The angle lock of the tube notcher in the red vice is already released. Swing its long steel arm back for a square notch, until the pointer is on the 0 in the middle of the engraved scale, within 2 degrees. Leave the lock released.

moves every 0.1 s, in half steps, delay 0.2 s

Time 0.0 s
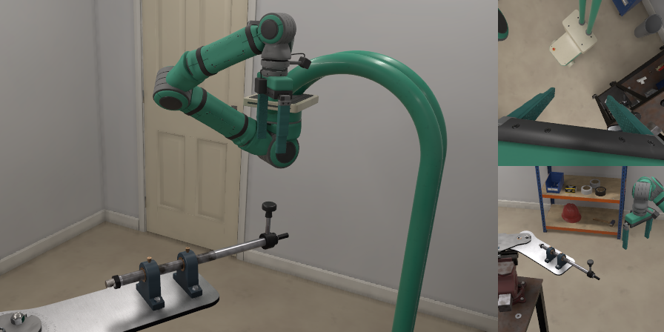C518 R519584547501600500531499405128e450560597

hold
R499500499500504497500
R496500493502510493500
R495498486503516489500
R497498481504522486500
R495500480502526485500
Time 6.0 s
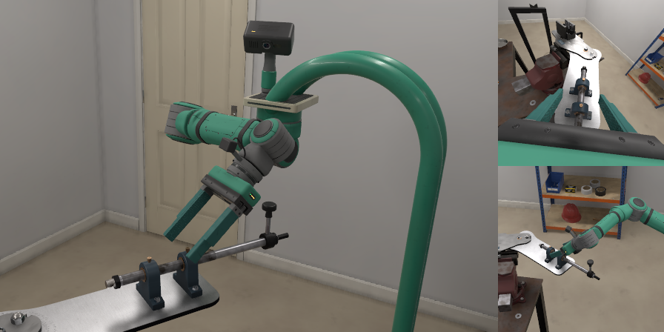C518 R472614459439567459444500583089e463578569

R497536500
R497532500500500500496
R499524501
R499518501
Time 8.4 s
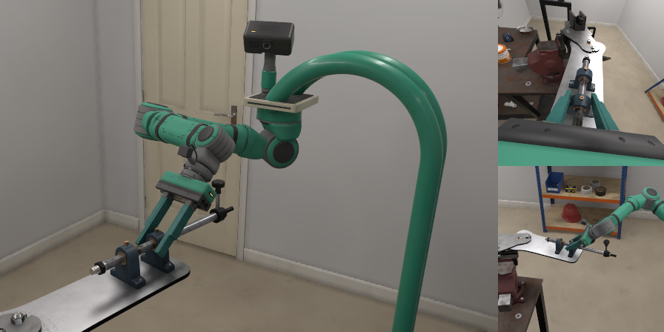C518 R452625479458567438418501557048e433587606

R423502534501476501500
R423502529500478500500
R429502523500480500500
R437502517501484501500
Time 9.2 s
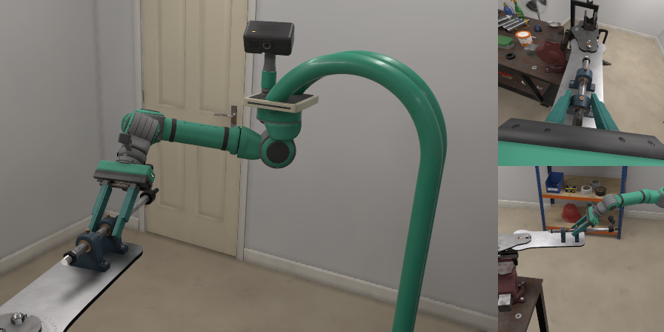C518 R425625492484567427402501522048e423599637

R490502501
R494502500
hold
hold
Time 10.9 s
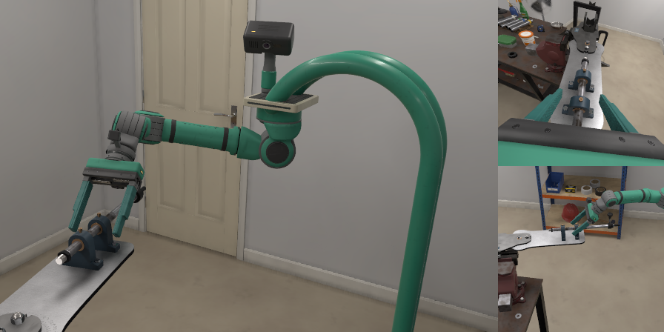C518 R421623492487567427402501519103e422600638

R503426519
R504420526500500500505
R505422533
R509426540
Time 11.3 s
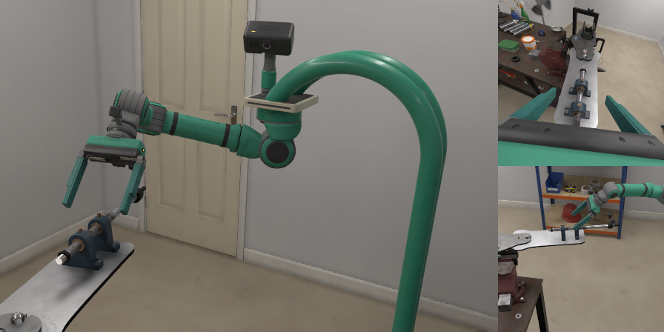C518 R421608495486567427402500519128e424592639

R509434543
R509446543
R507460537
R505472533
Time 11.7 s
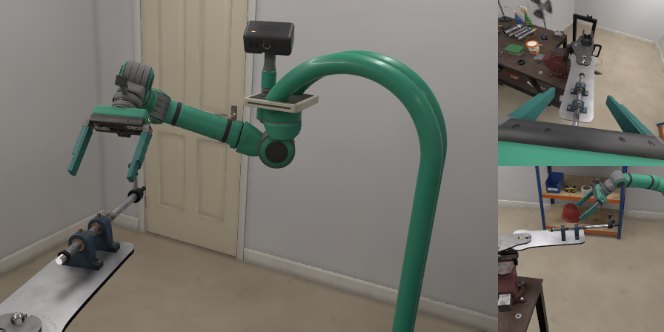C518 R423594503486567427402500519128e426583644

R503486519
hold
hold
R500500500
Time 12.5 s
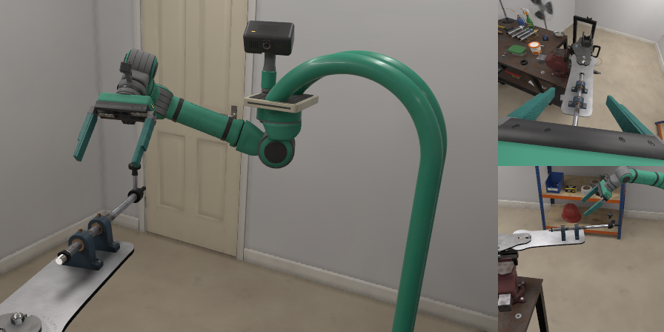C518 R424588510486567427402500519128e427580650

hold
hold
hold
hold
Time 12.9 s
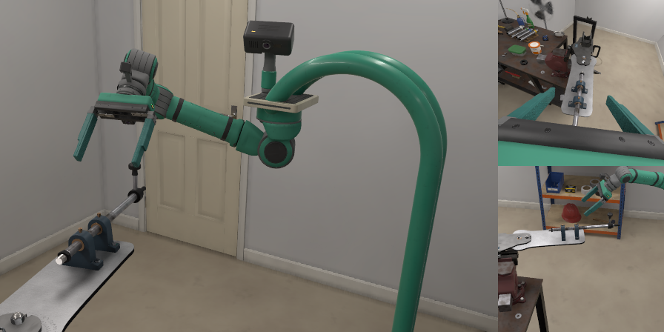C518 R424588510486567427402500519128e427580650

done
